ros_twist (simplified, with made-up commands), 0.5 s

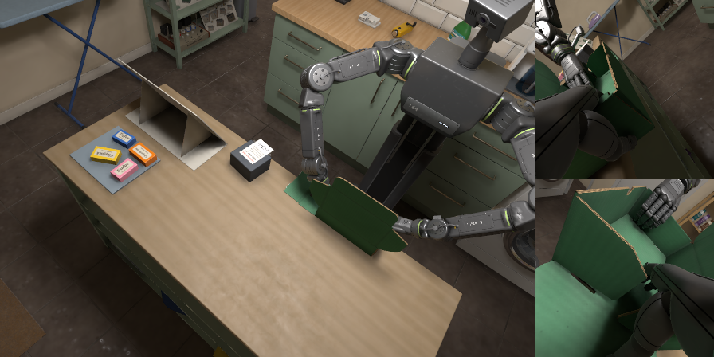R 470 -115 840, 4 2 -100, -1 100 1, 81, tips 12 -29 91, 17 107 93, 3 109 92, -11 103 94, -24 99 77. L 403 119 858, 2 -13 -99, -4 99 -13, 6, tips 12 -33 103, 17 -50 104, 4 -53 104, -11 -53 101, -23 -56 92. Base. Camera 1210 35 1918, -51 -30 -81, -63 77 12

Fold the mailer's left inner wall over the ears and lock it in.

right_twist: {linear: {x: -0.001, y: -0.001, z: 0.001}, angular: {x: 0.00, y: 0.00, z: 0.00}}
right_gripper: {position: 0.081}
right_thumb: {thumb_x: 0.000, thumb_y: 0.000, thumb_z: 0.000}
right_index: {index_x: 0.000, index_y: 0.000, index_z: 0.000}
right_middle: {middle_x: 0.000, middle_y: 0.000, middle_z: 0.000}
right_ring: {ring_x: 0.000, ring_y: 0.000, ring_z: 0.000}
right_little: {little_x: 0.000, little_y: 0.000, little_z: 0.000}
left_twist: {linear: {x: -0.001, y: 0.001, z: -0.014}, angular: {x: 0.00, y: 0.00, z: 0.00}}
left_gripper: {position: 0.000}
left_thumb: {thumb_x: 0.003, thumb_y: -0.002, thumb_z: -0.002}
left_index: {index_x: 0.000, index_y: 0.005, index_z: -0.002}
left_middle: {middle_x: 0.000, middle_y: -0.002, middle_z: 0.000}
left_ring: {ring_x: 0.000, ring_y: 0.002, ring_z: 0.000}
left_little: {little_x: -0.001, little_y: 0.003, little_z: 0.000}
cmd_vel: {linear: {x: 0.000, y: 0.000}, angular: {z: 0.000}}
